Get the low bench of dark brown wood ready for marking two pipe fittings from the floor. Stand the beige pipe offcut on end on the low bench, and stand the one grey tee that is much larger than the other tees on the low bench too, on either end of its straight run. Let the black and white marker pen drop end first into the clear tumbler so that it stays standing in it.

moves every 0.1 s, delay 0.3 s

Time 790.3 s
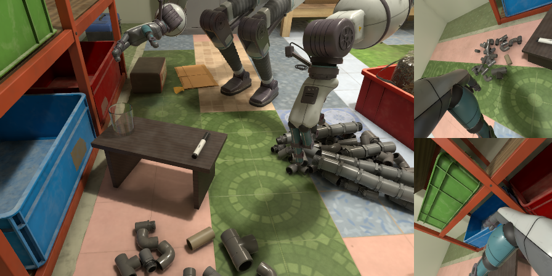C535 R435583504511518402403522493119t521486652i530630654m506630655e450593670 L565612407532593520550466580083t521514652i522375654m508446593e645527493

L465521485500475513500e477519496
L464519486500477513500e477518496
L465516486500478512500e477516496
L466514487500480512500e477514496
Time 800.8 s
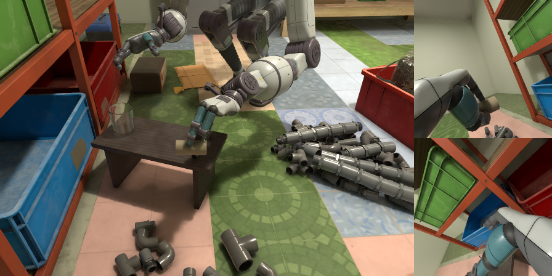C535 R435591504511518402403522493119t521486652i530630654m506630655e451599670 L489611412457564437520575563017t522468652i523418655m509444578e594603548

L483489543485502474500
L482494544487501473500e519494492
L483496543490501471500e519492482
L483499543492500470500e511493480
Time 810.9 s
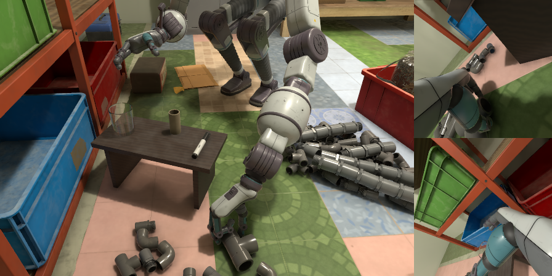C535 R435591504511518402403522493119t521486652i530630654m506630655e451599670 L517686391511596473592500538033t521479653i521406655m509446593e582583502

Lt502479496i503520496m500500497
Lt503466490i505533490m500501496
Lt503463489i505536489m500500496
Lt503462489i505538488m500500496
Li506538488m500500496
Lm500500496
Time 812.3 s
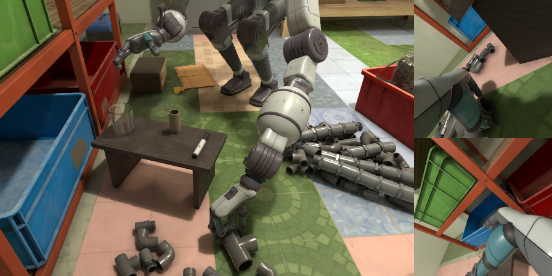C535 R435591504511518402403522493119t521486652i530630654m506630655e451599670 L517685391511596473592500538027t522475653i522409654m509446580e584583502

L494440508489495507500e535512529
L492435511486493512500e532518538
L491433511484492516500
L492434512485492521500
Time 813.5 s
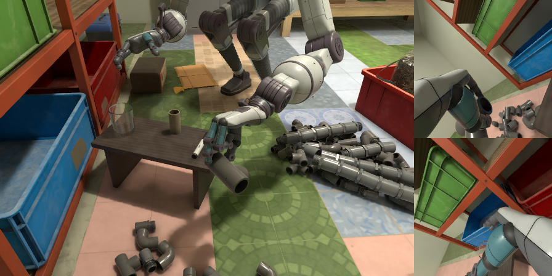C535 R435591504511518402403522493119t521486652i530630654m506630655e451599671 L505616402462574445559565548028t522475653i522410654m509444578e611594533

L467478527518504525500
L466484528520505523500
L465489528522505520500
L465494528524506517500
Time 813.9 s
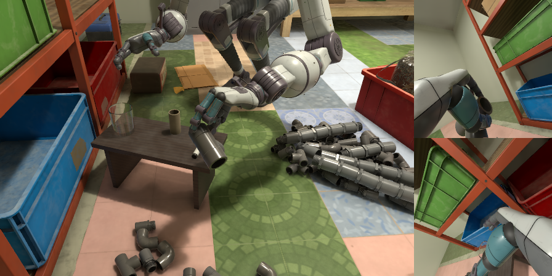C535 R435591504511518402403522493119t521486652i530630654m506630655e451599670 L492602412434563458532574560028t522475653i522410654m509444578e608597537

L464498528526507515500
L466501527527508512500
L466503527528509509500
L466505527528509506500
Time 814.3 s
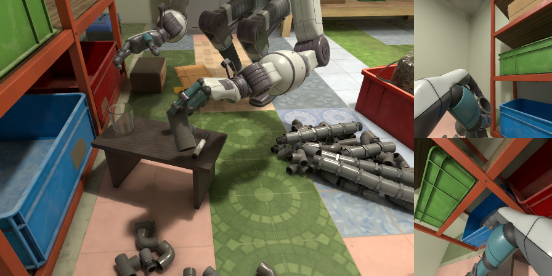C535 R435591504511518402403522493119t521486652i530630654m506630655e451599670 L479598423418553479519561577028t522475653i522410654m509444578e600601542

L465509527528510504500
L466515526525509502500
L469522523521508500500
L476526518514506499500
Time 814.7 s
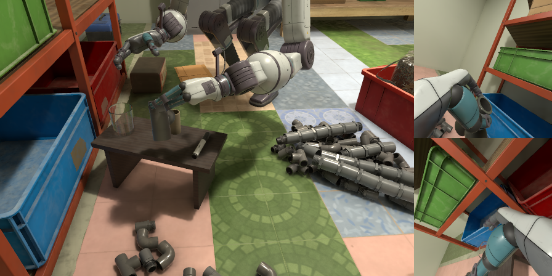C535 R435591504511518402403522493119t521486652i530630654m506630655e451599670 L464599435410543508522531593028t521475653i522410654m509444578e587604545

L486529511508503499500e496499497
L494528506504501500500e502499498
L499523501e502500499
L500514500e499500500
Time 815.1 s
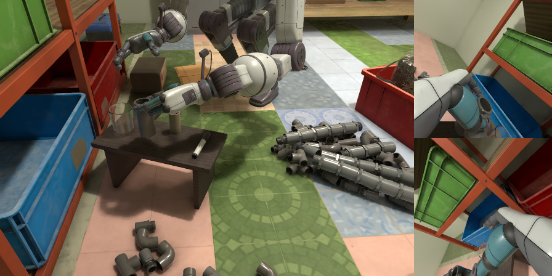C535 R435591504511518402403522493119t521486652i530630654m506630655e451599670 L451608446411535530533502594028t521475653i522409654m509444578e578604543

L500506500
L500501500500500499500
hold
hold
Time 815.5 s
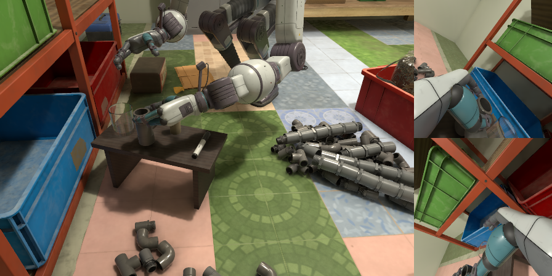C535 R435591504511518402403522493119t521486652i530630654m506630655e451599670 L450616447411534531533500594028t521475653i522409654m509444578e579604543

hold
L500501500
L500502500
L500504500
L500504500
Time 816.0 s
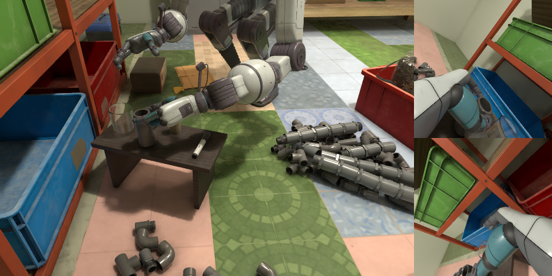C535 R435591504511518402403522493119t521486652i530630654m506630655e451599670 L450616447412534532533499594028t521475653i522409654m509444578e579604543

L500505500
L500504500
L500504500
L500500500
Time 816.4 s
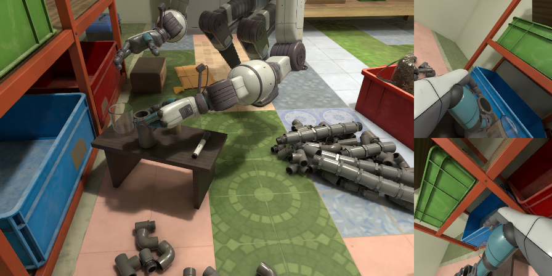C535 R435591504511518402403522493119t521486652i530630654m506630655e451599670 L450618447412534532533499594028t521475653i522409654m509444578e579604543

hold
hold
hold
hold
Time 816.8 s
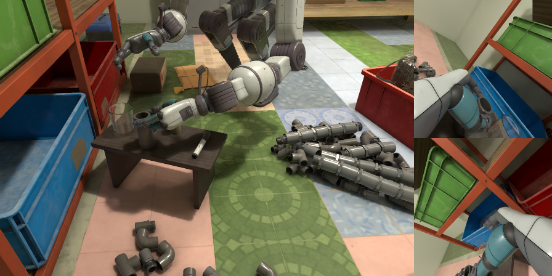C535 R435591504511518402403522493119t521486652i530630654m506630655e451599670 L450618447412534532533500594028t521475653i522409654m509444578e579604543

hold
Lt504465490i506534491
Lt502475494i504525494
Lt502484499i501510500m500501503
Lt501507503i499484503m500502508
Lt500529501i499470500m500502510
Lt499535499i500468497m500500508
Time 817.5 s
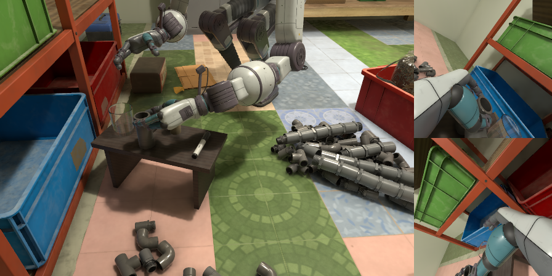C535 R435591504511518402403522493119t521486652i530630654m506630655e451599670 L450618447412534532533500594028t521475653i522408655m509444579e579604543

Lt500526497i500478495m500500507
Lt500515496
Lt500507498i500497499
hold
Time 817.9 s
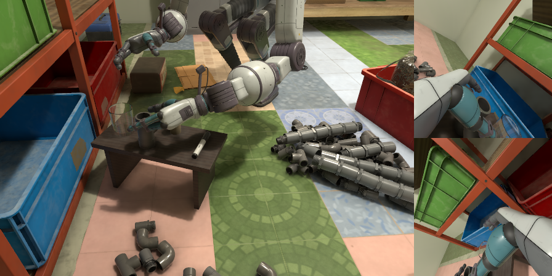C535 R435591504511518402403522493119t521486652i530630654m506630655e451599670 L450618447412534532533499594077t521507654i522374654m509446590e579604543

hold
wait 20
L504491499t500497501i500510502
L508482499t500494501i500513502
L516471499499500500500t500491501i500514501
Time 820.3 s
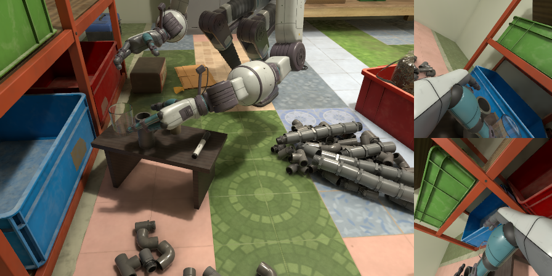C535 R435591504511518402403522493119t521486652i530630654m506630655e451599670 L450618447412534532533499594085t521514652i522371653m509446593e579604543

L521468502496500500500t500490500i500511500
L525469506488499499500t500490500i500510500
L525475510479498498500t500490500i500510496
L523482511473498496500t500489500i501510491
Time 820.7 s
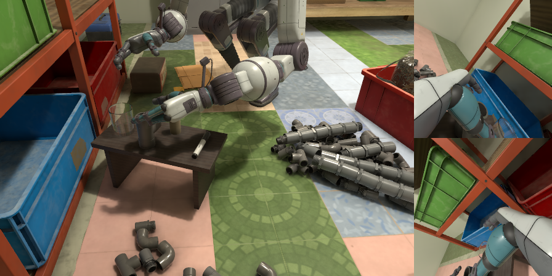C535 R435591504511518402403522493119t521486652i530630654m506630655e451599671 L456609447412535530533501594066t521504653i522388655m509446593e584604543

L520487511471499494500t500490499i502510486
L518491512470500493500t500490493i502509485
L519493512471501491500t502489485i502509490
L520494512472502490500t503490482i501503496
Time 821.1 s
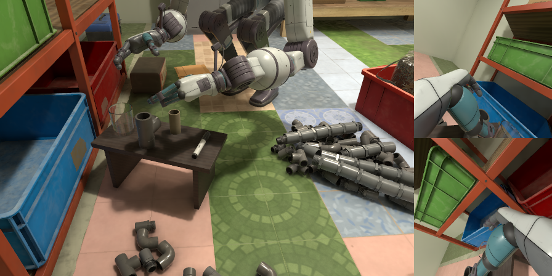C535 R435591504511518402403522493119t521486652i530630654m506630655e451599671 L465601450414549514532531590045t522490653i523403645m509446593e595603549

L519496513473504489500t501492487i500503499
L520498514473505487500i500503500
L521500514474506486500t500497499e541481490
L521502515475508485500t500498500e542478487
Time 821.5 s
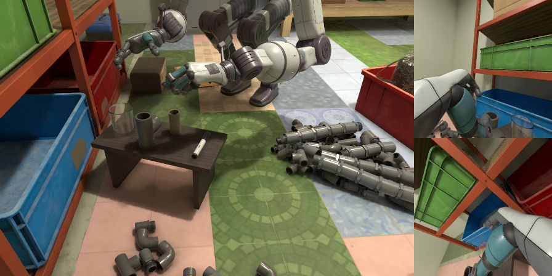C535 R435591504511518402403522493119t521486652i530630654m506630655e451599671 L473599454422562493540558571028t524476635i525411635m509446593e610600551

L522506514476509484500t500498500i500501500e544474482
L522509513476509484500t500496500
L521512513477510483500t500498499i500503499m500500499
L520514513478511483500t500499500i500501500m500499500
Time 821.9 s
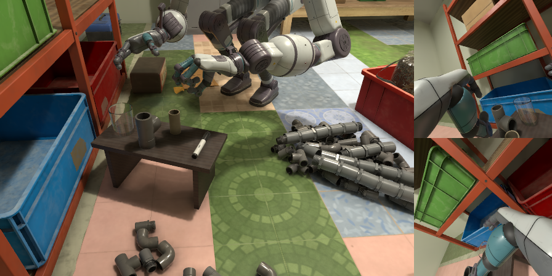C535 R435591504511518402403522493119t521486652i530630654m506630655e451599671 L482600459435572476560568543023t524473633i525413635m509446593e626592547

L520516513479511482500t500499500i500501500
L519519512479511482500i500499500m500500501
L517520510479512482500i500499500
L516523509480512481500
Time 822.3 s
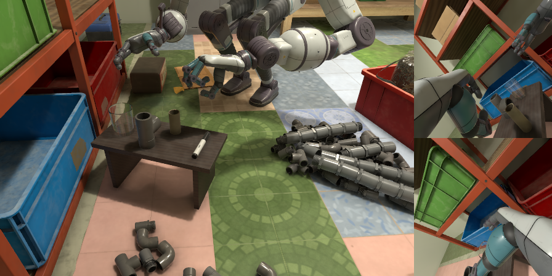C535 R435591504511518402403522493119t521486652i530630654m506630655e451599670 L491606464449576460579560512020t524471633i525415635m509445593e641580540

L515524507481511480500
L512526503481510478500
L508527499482509478500e494499490
L504529494485507480500
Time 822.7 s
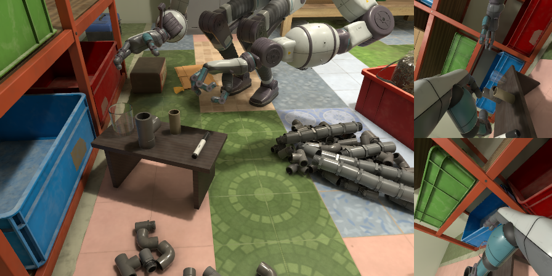C535 R435591504511518402403522493119t521486652i530630654m506630655e451599670 L499615468462574445592536485020t524470633i525414635m509446593e648570533

L500529490490505484500
L498525487494503489500
L497519488
L498510493
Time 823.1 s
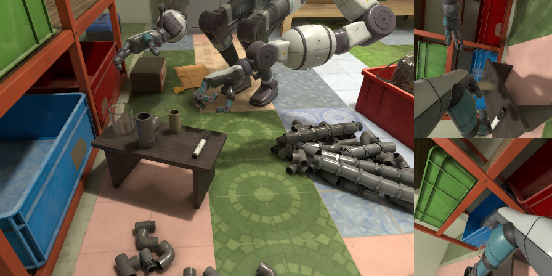C535 R435591504511518402403522493119t521486652i530630654m506630655e451599670 L501626465475569432595505470020t524470633i525414635m509446593e645571529

L499504498
hold
hold
hold
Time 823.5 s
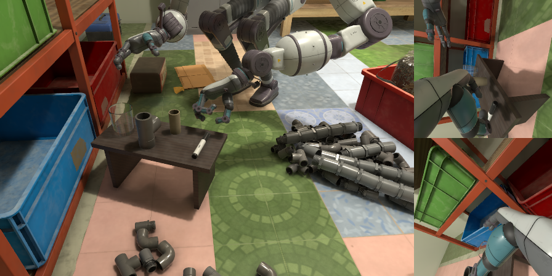C535 R435591504511518402403522493119t521486652i530630654m506630655e451599670 L501631462478569431595500469020t524470633i525414635m509446593e642572526

L497508494500499500500
L493516488500498500500
L491521483500498500500
L492520482
L495516484500499500500
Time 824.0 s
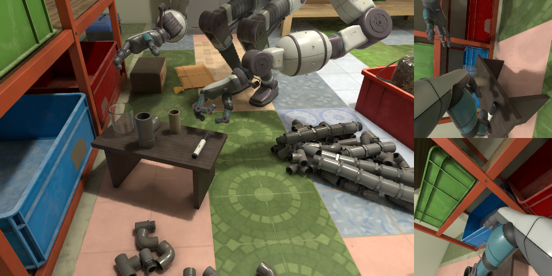C535 R435591505511518402403522493119t521486652i530630654m506630655e451599670 L500633460478569431595500470020t524470633i525414635m509446593e639574526

L497511489
L498505495
hold
L500501500
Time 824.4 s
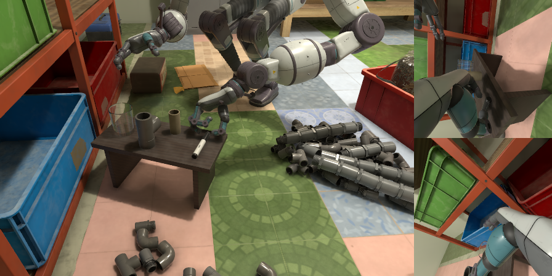C535 R435591504511518402403522493119t521486652i530630654m506630655e451599670 L497641454480569431596500472020t524470633i525414635m509446593e634576524

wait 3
L500502500
L500504500
L500505500
L500504500
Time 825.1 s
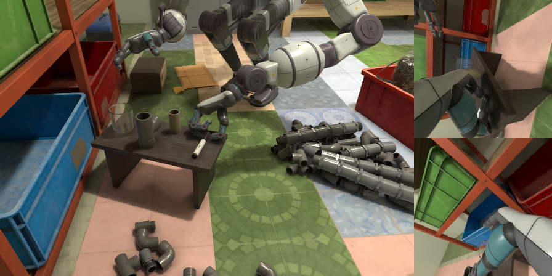C535 R435591504511518402403522493119t521486652i530630654m506630655e451599670 L497642453480569431596500472020t524470633i525414635m509446593e634577523

L500504500
L500504500
L500500500
Li500499501
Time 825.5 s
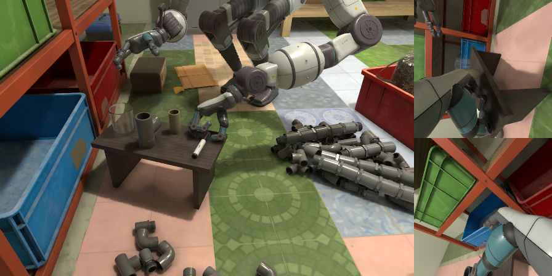C535 R435591504511518402403522493119t521486652i530630654m506630655e451599670 L497643453480569431596500472020t524470633i525414635m509446593e634577524

hold
hold
hold
hold
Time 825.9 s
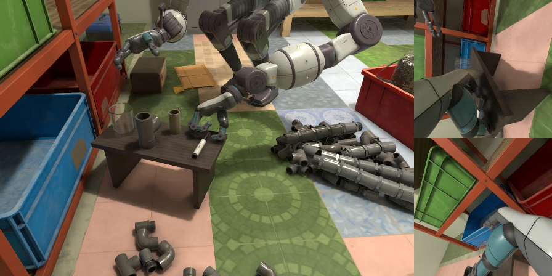C535 R435591504511518402403522493119t521486652i530630654m506630655e451599670 L497643453480569431596500472020t524470633i525414635m509446593e634577524

Lt500498500i500502500
Lt500495500i500505500
hold
Li500505500
Li500505500
Lt500499500i500505500
Lt500498500i500505500
Lt500497500i500505500
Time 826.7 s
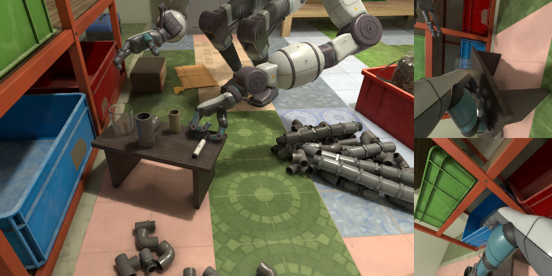C535 R435591504511518402403522493119t521486652i530630654m506630655e451599670 L497643453480569431596500472012t524465633i526419635m509446593e634577524

Lt500497500i500505500
Lt501500500i500502500
Lt500499499i500502499m500500499
Lt501496498i501504498m500500496
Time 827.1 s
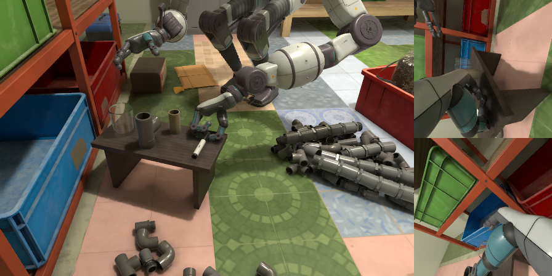C535 R435591504511518402403522493119t521486652i530630654m506630655e451599670 L497643453480569431596500472007t524463633i526425636m509446593e634577524

Lt500494497i501506497
Lm500500496
Lt500493498i501507497m500500496
Lm500500496
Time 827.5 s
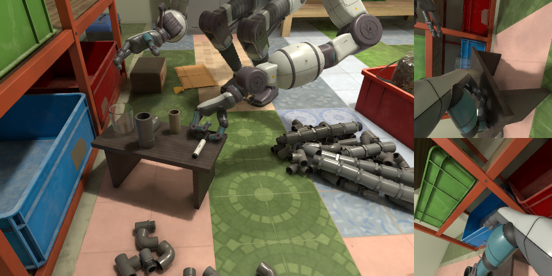C535 R435591504511518402403522493119t521486652i530630654m506630655e451599670 L497643453480569431596500472006t524462633i527426635m509446591e634577524

Lt501494498m500500496
L500500500m500500496
L500495500t502492497i502509496m500500496
L500486500t501491497i502510496m500500496
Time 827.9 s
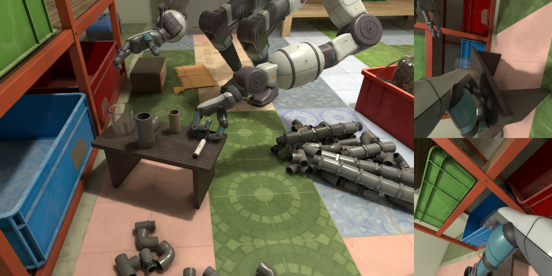C535 R435591504511518402403522493119t521486652i530630654m506630655e451599670 L497643453480569431596500472005t524461633i527426635m509446586e634577524

L498472500500500503500t500494498i501507497
L497461501502499506500t500497499i500504498m500499498
L497454501505497513500
L497451500508495520500m500499499
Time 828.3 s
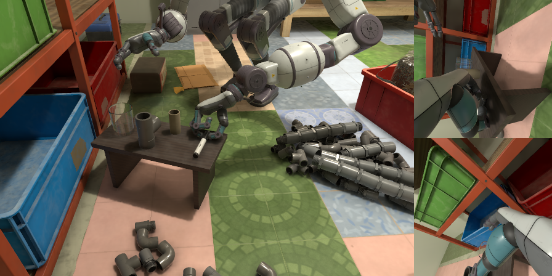C535 R435591504511518402403522493119t521486652i530630654m506630655e451599670 L497640453480569431596500472005t524461633i527426635m509446580e635575523

L497452500511494524500t501495499i501505498
L497454499513494526500t501494498i501506497
L496455499515494526500t501493498i501507497
L494457499517494524500t501492497i502508496
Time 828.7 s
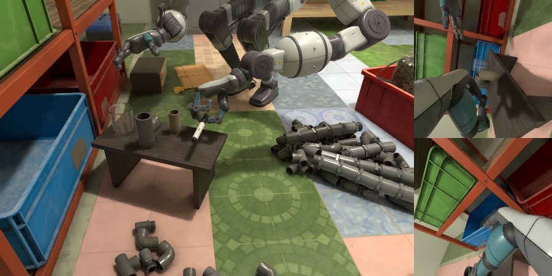C535 R435591504511518402403522493119t521486652i530630654m506630655e451599671 L495621453469569435595522477006t524462633i527426635m509444579e641572524

L490458500519494522500t501491497i502509496
L485460501521494521500t501491496
L479464502523494519500e477530520
L473467503524494517500i501509495e463542527
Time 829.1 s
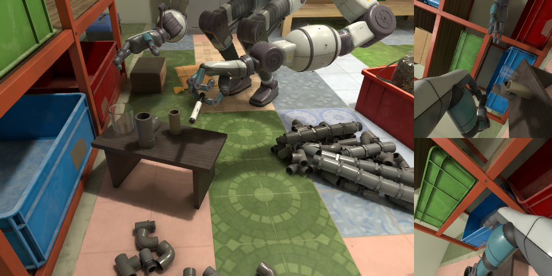C535 R435591504511518402403522493119t521486652i530630654m506630655e451599671 L492603454450569447583555494006t524461633i527426635m509444579e644571527

L468473505525493515500e448550534
L465478506526493513500t501492497i501508496e436552536
L461484507527493510500t501491497i502509496
L459488507528494507500i502509495
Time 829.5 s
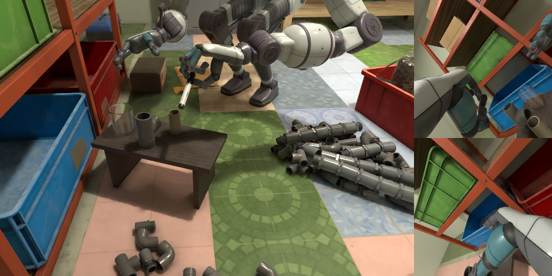C535 R435591504511518402403522493119t521486652i530630654m506630655e451599670 L483589455436569465566572521006t524461633i527427635m509444579e630585535

L457492507529493504500
L457495507529493502500e418523521
L455497508529493499500e434511503
L455498507528493497500e453500481
